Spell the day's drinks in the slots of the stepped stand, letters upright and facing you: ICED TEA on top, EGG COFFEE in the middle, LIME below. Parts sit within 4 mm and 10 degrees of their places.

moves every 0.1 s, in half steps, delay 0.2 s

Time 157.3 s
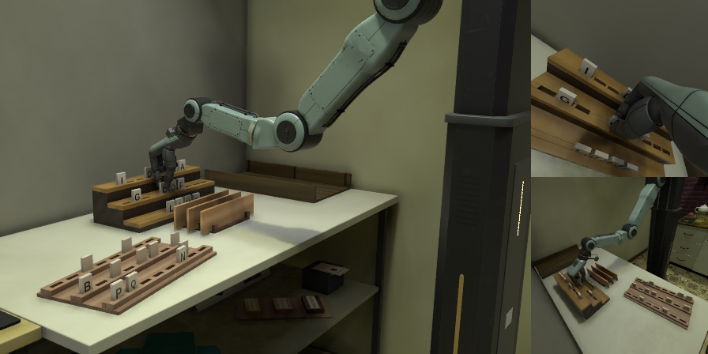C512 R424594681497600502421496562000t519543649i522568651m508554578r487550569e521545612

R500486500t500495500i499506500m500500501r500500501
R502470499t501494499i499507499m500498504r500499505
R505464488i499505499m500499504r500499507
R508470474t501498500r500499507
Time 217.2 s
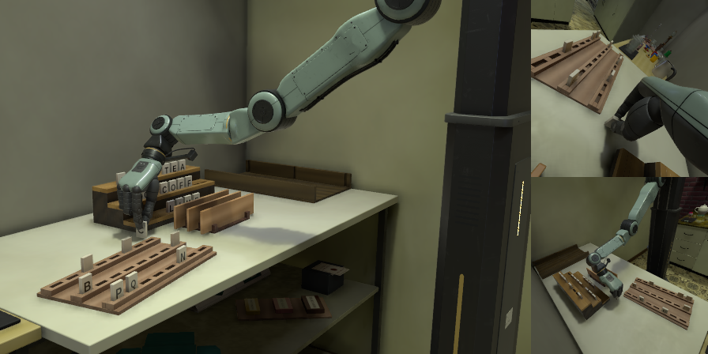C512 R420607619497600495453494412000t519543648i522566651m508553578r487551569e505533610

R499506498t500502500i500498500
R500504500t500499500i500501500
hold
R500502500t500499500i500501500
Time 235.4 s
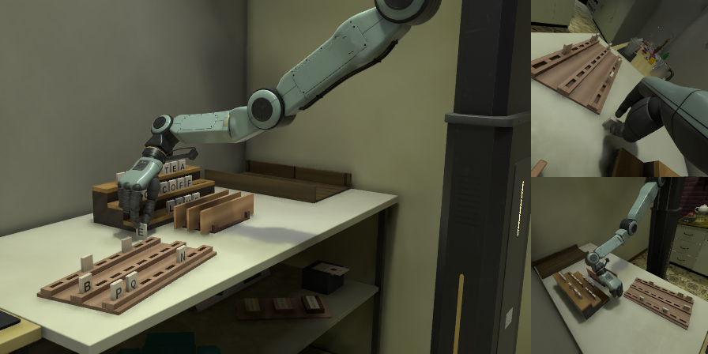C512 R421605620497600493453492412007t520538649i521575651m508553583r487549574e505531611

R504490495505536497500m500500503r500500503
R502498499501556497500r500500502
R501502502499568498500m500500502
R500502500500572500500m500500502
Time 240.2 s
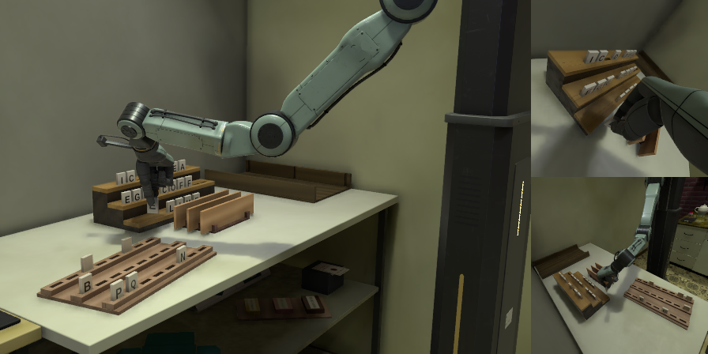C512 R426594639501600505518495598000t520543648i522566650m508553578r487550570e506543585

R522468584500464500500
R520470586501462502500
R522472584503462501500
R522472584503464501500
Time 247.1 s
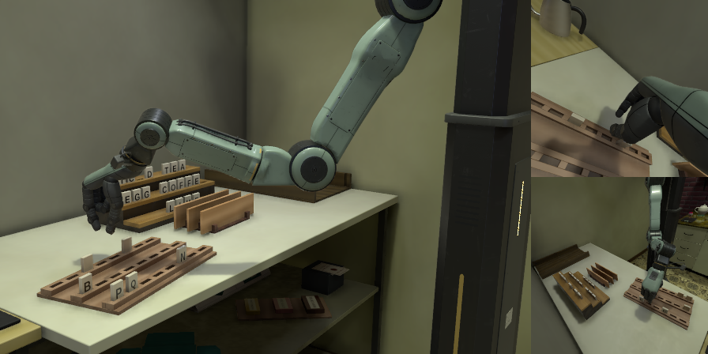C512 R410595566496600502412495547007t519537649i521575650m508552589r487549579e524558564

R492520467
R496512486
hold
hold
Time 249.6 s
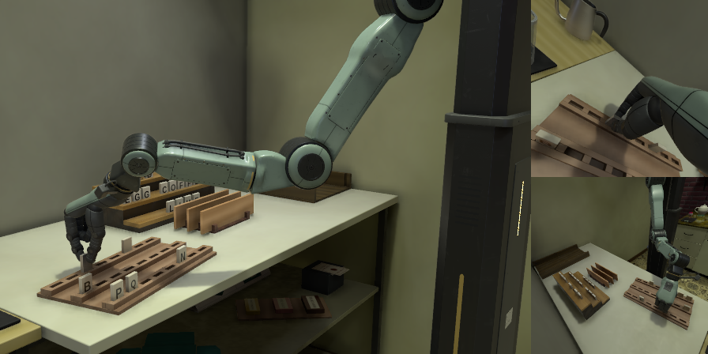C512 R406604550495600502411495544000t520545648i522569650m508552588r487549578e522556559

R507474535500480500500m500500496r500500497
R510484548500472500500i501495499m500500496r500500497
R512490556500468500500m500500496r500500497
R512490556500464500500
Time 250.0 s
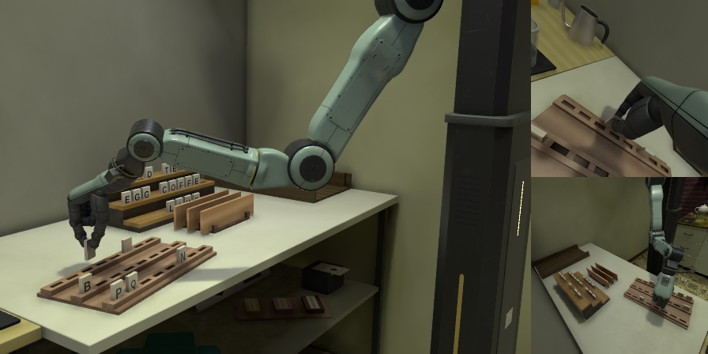C512 R407598556495600501406495534000t520546648i522568650m508552583r487549574e523557562

R512494556500464500500m500501497r500501498
R510498557500464500500
R512500556500464500500
R512500556500462500500m500501499r499501499
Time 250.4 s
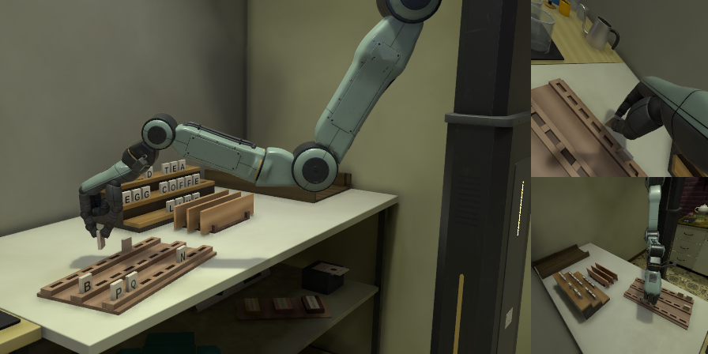C512 R410597568495600500400495508000t520546648i522569650m508552579r487549571e527559570

R512502556500462500500
R512502556500464500500
R512502556500464500500
R510504557499464498500
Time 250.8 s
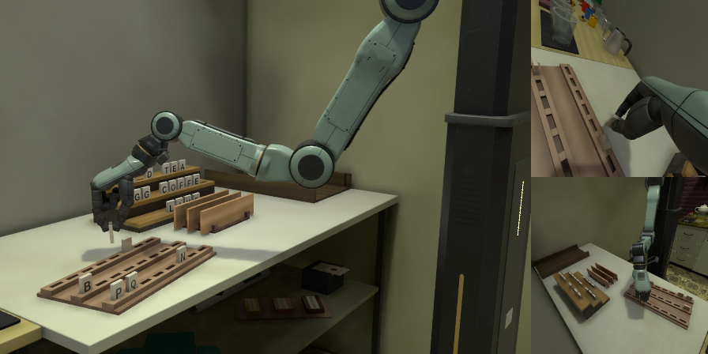C512 R413597580495600499402494479000t520546648i522569650m508553578r486550570e527559577

R509504555499464498500
R511506554500464500500
R512506556500464500500
R510508557500462500500
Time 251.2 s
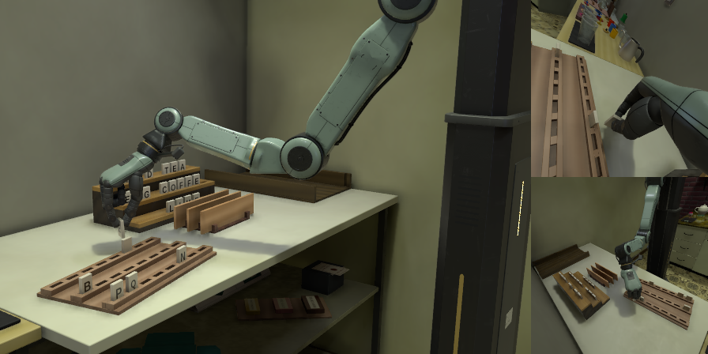C512 R415598592495600497412494453000t520546648i522569650m508554578r486550570e524556586

R510508557500462500500
R512510556500464500500
R512514556500464500500
R511516554502466499500
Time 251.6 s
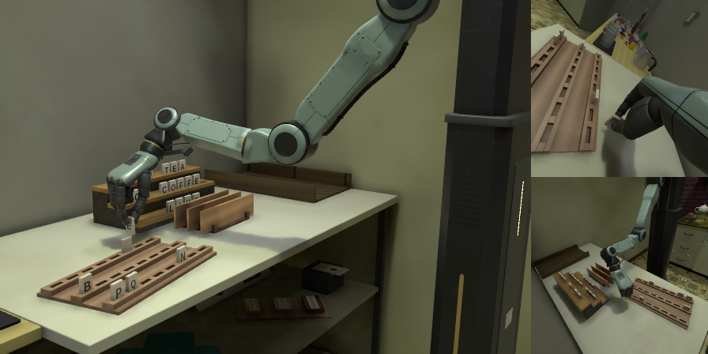C512 R418600605496600496429494430000t520546648i522569650m508554578r486550570e517550596

R508516549502470499500
R507518540500476500500
R506520526500486500500
R504520519502492499500
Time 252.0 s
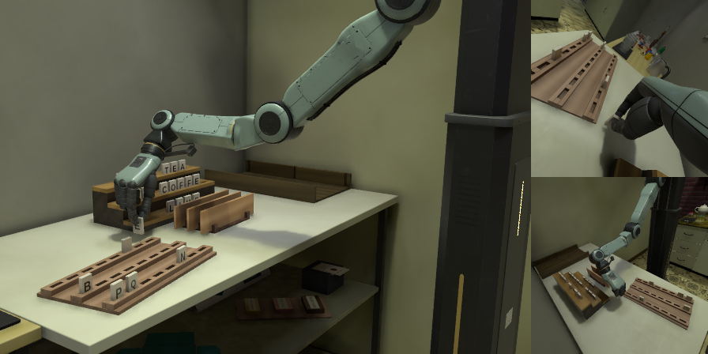C512 R420604616497600495448494415000t520546648i522569650m508554578r486550570e509539606

R502512508
hold
hold
hold
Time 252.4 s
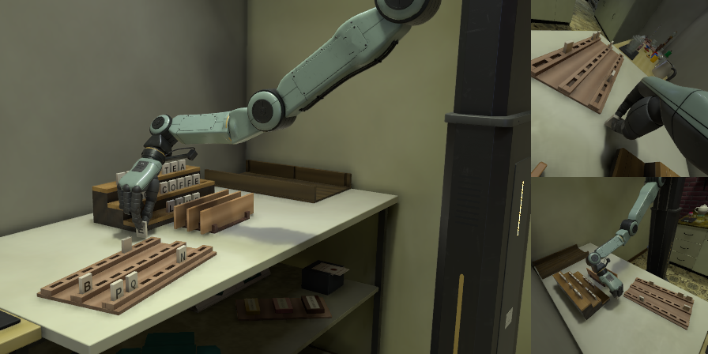C512 R421607619498600495453494412000t520546648i522569650m508554578r486550570e505532610

R500500500
R500500500498500501500
R502504503495500503500
R502508508490500503500t501504499i500496499
R503508505492500502500t500501500i500499500
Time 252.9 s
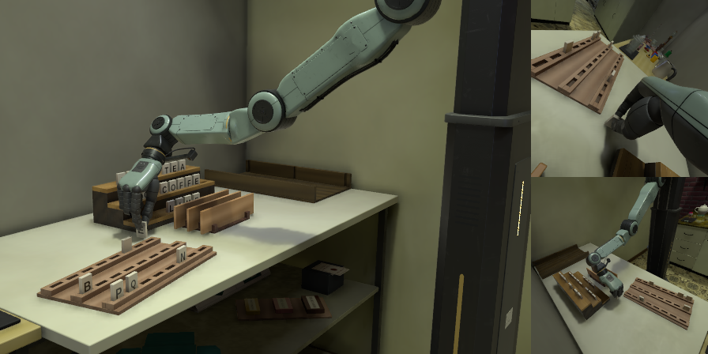C512 R421607619497600495453494412000t520546648i522569650m508554578r486550570e505533610

R501504502t500499500i500501500
R500504500
Rt500499500i500501500
R500500500t500499500i500501500
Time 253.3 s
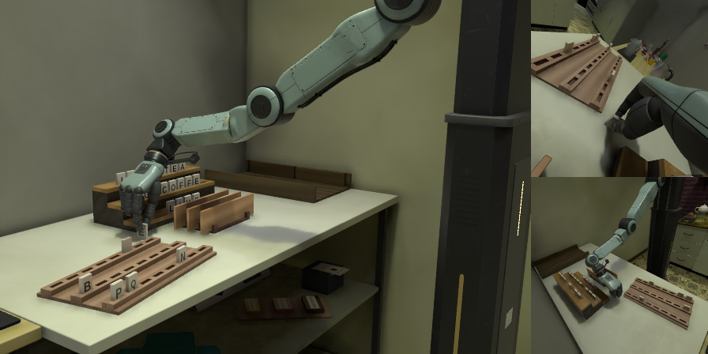C512 R421609620495599490453489412000t520545649i522569650m508554578r486550570e504530613

R500496500t500497500i500503500
R500488500t500496500i499504500
R501480497t500495500m500499503r500499503
R503474493507500496500m500498505r500499506
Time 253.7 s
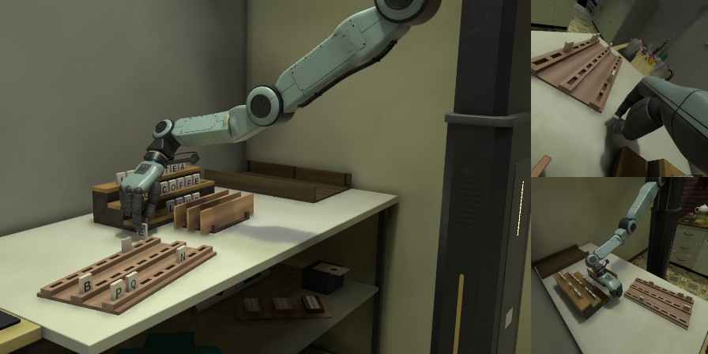C512 R421608620495599490453489412000t519543648i522571650m508554578r486550570e504530613

R509472488517500493500m500498506r500499507
R507476489518510492500t500499500m500498505r501499506
R505490492509532495500t500499500m500499504r501499504
R502498499501552497500m500500503
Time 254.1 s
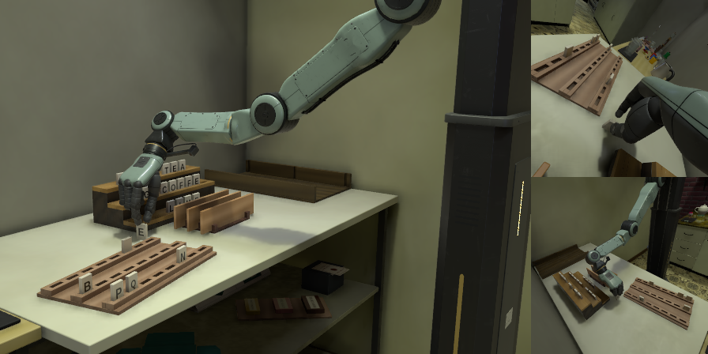C512 R422603619498600496453496412005t519539648i521574650m508551582r486549575e507536609

R501502502499566498500m500500503
R501500502500572500500m499501502r500500501
R502500499501572502500m499501502
R499500498501570502500
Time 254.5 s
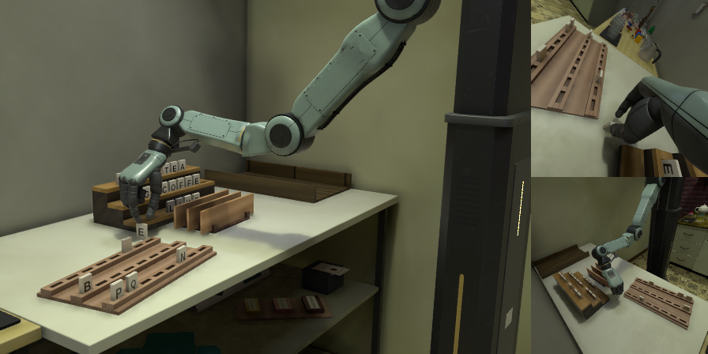C512 R422602618501600500425501434006t519538648i521574650m509551587r487548579e517547601

R499502498501568502500m500501502
R500502500500566500500
R500502500500564500500m500501501
R499500498502562499500
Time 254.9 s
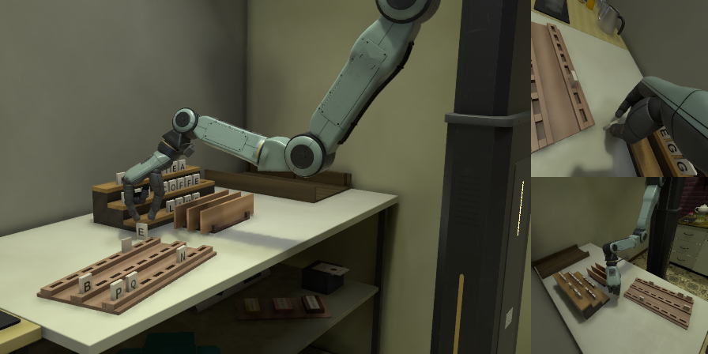C512 R423601618500600500402500482006t519538648i521574650m508552589r487548580e528557592

R499500498502562499500
R500502500502562499500
R500502500503562501500
R499502498500562500500
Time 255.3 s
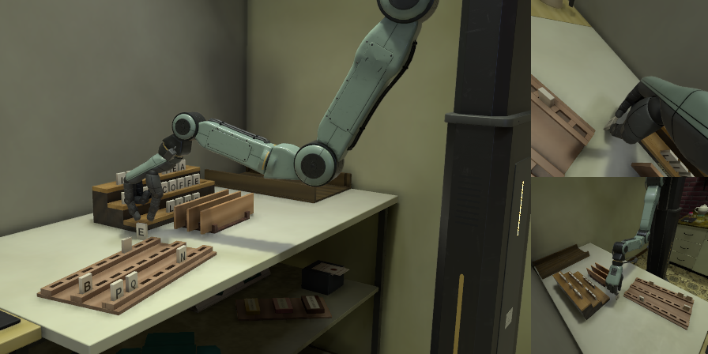C512 R423601618501600499405501530007t519538648i521574650m508552590r487548580e532560586

R499502498500564500500
R500500500502566499500
R499500498501568497500
R499502498501570497500
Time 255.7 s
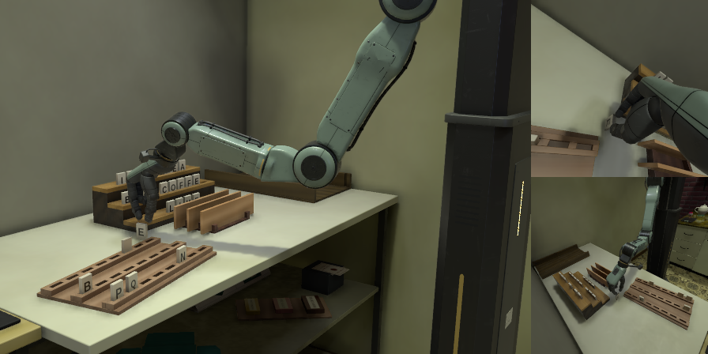C512 R423602618499600499430500571007t519538648i521574650m508552590r487548580e530560581

R500500500501572497500
R500500500501574497500
R499500498501574497500
R500500500499572498500
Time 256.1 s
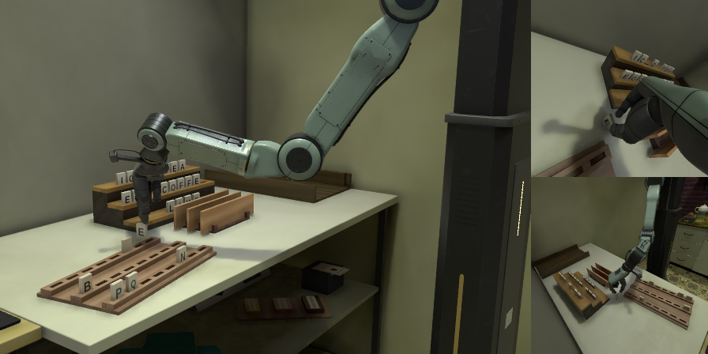C512 R423602618499600499476500597007t519538648i521574650m508552590r487548580e519554578

R500500500499566498500
R500500500501554497500
R500498500501532497500
hold
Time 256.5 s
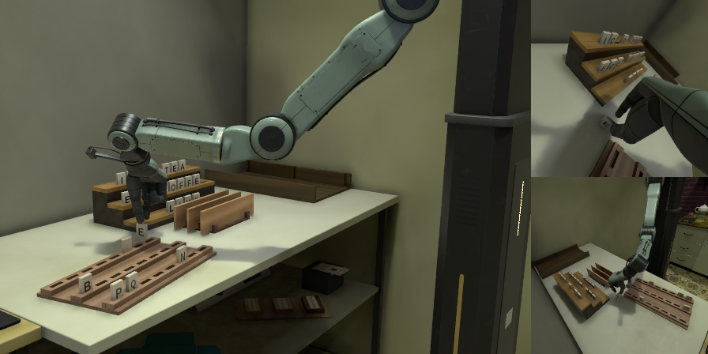C512 R422602618499600500530501596007t519538648i521574650m508552590r487548580e504542578

hold
hold
R496510500503502498500
R490522503510504497500t500501500i500497500
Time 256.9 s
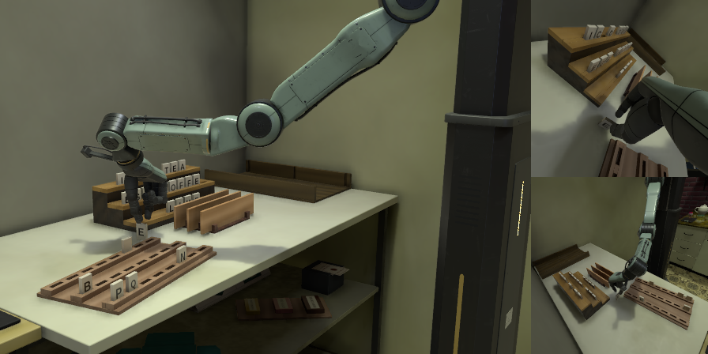C512 R423602618500600500543500590007t519538648i521574650m508552590r487548580e498537579

R492526502t500504500i500494500
R494524501i501494500
R498518501500500500500t500504500i501494500
R501510502t500504500i501494500
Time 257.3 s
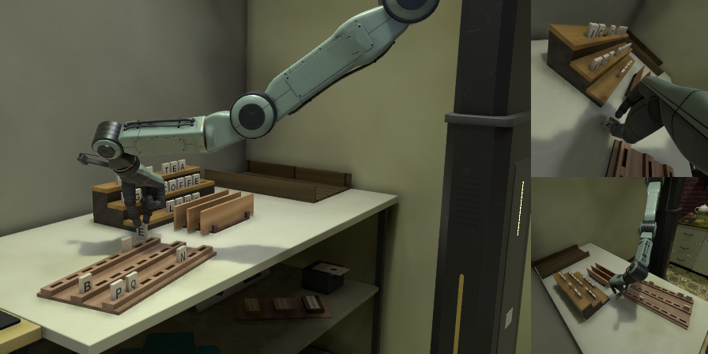C512 R421606619502600504544495589004t519539648i521572651m508552590r487548580e494532578

Rt500504500i501494500
R500502500t500501500i500497499
R500502500t501504498i501494497m500500498r500500498
R500498500t501506498i501493497m500499496r500500496
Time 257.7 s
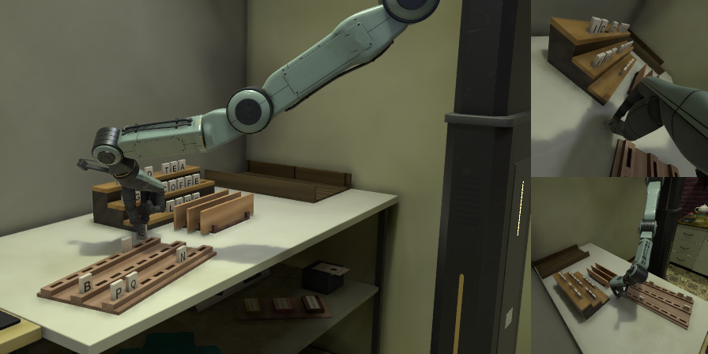C512 R421608619502600504544495589000t519543649i522567651m508552590r487548580e493530579

R500488504t501508498i501492498
R503478510500498500500i501493498m500500496r500500496
R508468525500492500500m500500496r500500497
R513464541500486500500t501507498m500500496r500500497
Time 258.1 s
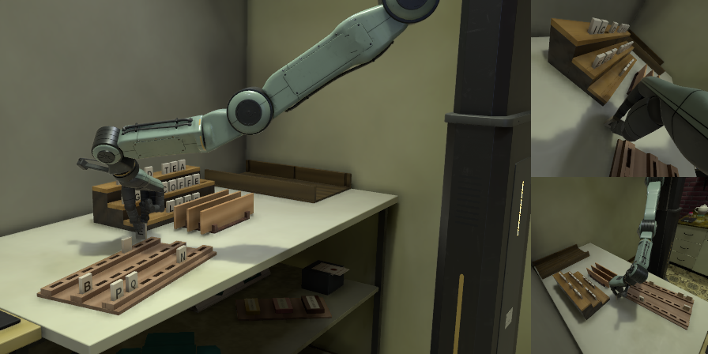C512 R421607619502600504544495590000t519543648i522565650m508552586r487548576e493530579

R518462561500478500500m500500496r500500497
R522462576500472500500
R525460585500468500500m500501497r500501498
R526458591500464500500
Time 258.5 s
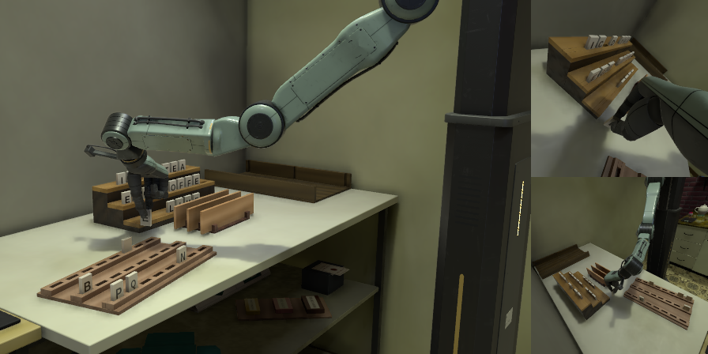C512 R423600628501600504535495594000t519543649i522565650m508552582r487548573e501539582

R528460595503462501500
R528464595503462501500m500501499r499502499
R528466595500462500500
R527468596500462500500
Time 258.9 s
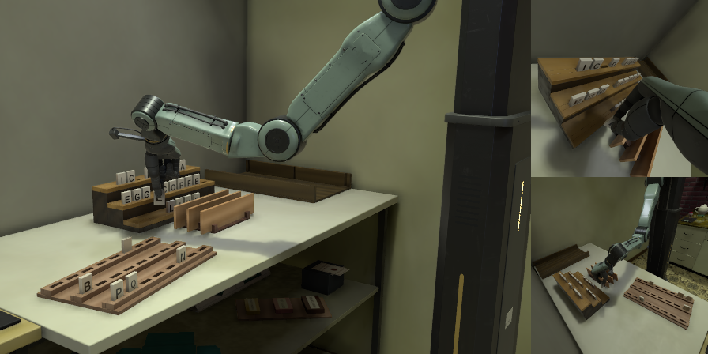C512 R429591648500600505508495600000t519543649i522565650m508553579r487549571e512548590

R528470595501462502500
R528470595501462502500
R528470595503462501500
R526472594503462501500
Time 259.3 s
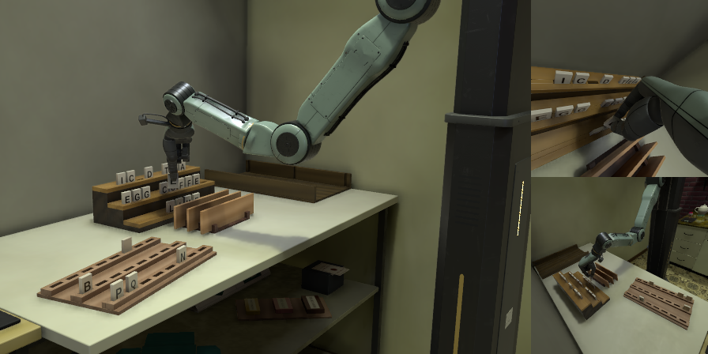C512 R435583669499600504479496598000t519543649i522565650m508554578r486551570e520550599

R526476594501462502500
R528478595500462500500
R529480597500464500500
R528484598501464502500
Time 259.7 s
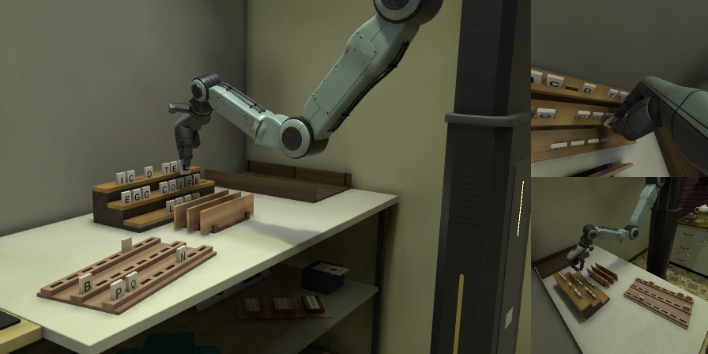C512 R441577690498600504452495587000t519543649i522565650m508554578r486551570e524548611

R527492593501464502500
R526500587501466502500
R518516566501476502500
R512532540500488500500
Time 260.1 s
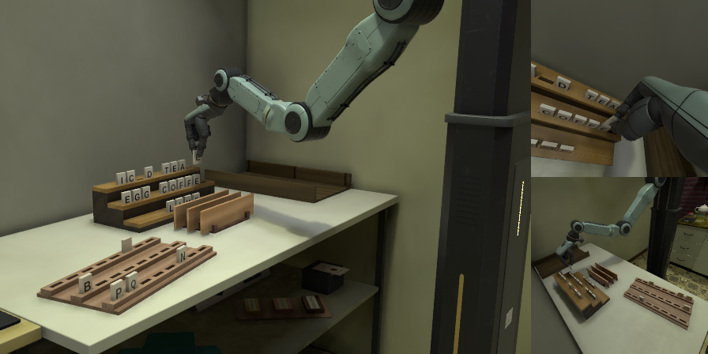C512 R447574711497600504429495570000t519543649i522565650m508554578r486551570e527539627

R504550514500496500500
R499562503
R499558498
R501542497
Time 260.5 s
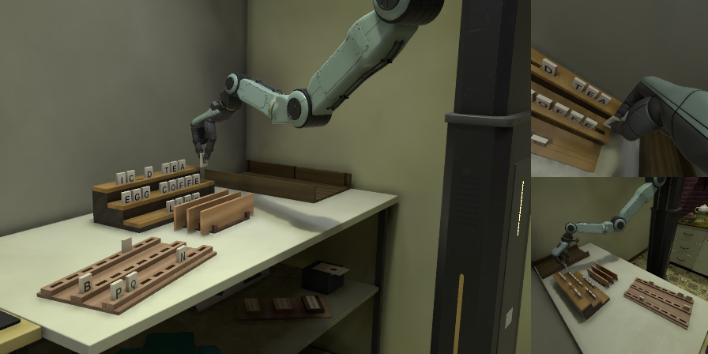C512 R450580722496600503421495561000t519543649i522565650m508554578r486551570e529533635

R501524497
hold
hold
hold
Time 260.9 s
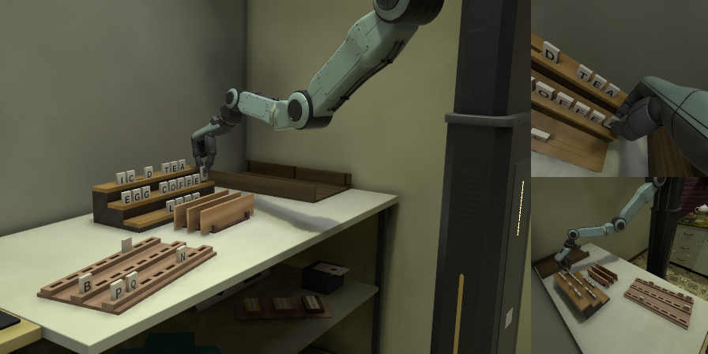C512 R450590722496600503421494562000t519543649i522565650m508554578r486551570e529534635

hold
hold
R497500499
hold
hold
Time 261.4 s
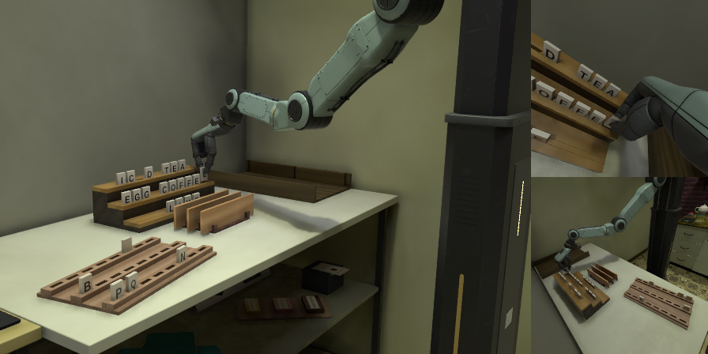C512 R450590722496600504421494562000t519543649i522565650m508554578r486551570e529534634

hold
R498502501499500498500
R499506503
R499512503
R500514500
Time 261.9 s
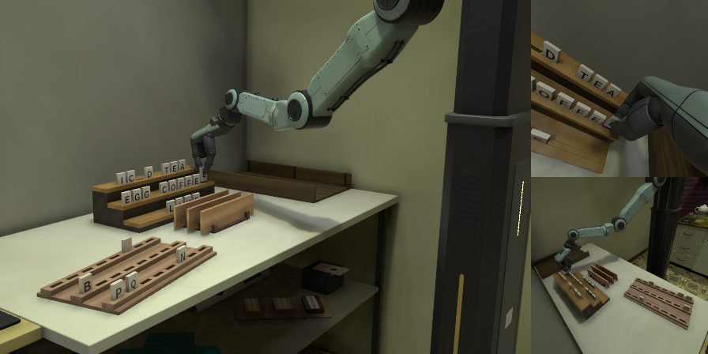C512 R450590722496600503421495562000t519543649i522565650m508554578r486551570e528534635

R500508500
R500502500
hold
hold
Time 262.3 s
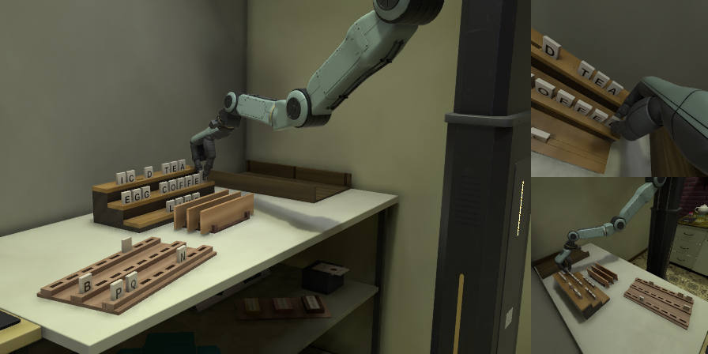C512 R450593722496600503421495562000t519543649i522565650m508554578r486551570e528533635

R500504500t501503499i501497499
R500508500t500501500i500499500
R500508500t500499500i500501500
R500506500
Rt500499500i500501500
